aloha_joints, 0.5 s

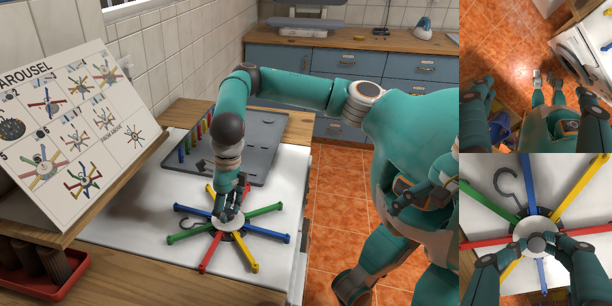R joints 108 74 -73 104 -82 90 23, 513 -234 43, 0 -1 -100, -85 -53 0, 22, tips 0 -20 145, 12 19 146, -12 20 146. L joints 117 64 -43 124 -59 112 6, 346 136 206, 0 0 -100, 0 -100 0, 126, tips 0 75 145, 12 -74 147, -12 -74 147. Torso joints 383. Base. Camera 807 272 589, -43 -73 -54, -86 51 -1
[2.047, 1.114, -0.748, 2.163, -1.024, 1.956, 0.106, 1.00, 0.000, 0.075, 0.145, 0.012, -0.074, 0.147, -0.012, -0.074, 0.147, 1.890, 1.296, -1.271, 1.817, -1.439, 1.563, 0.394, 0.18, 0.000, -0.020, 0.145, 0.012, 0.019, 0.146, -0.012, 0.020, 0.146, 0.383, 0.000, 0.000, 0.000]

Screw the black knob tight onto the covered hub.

[2.052, 1.114, -0.746, 2.160, -1.021, 1.959, 0.106, 1.00, 0.000, 0.075, 0.145, 0.012, -0.074, 0.147, -0.012, -0.074, 0.147, 1.934, 1.304, -1.332, 1.816, -1.420, 1.537, 1.524, 0.06, 0.000, -0.009, 0.141, 0.012, 0.011, 0.143, -0.012, 0.010, 0.143, 0.381, 0.000, 0.000, 0.000]
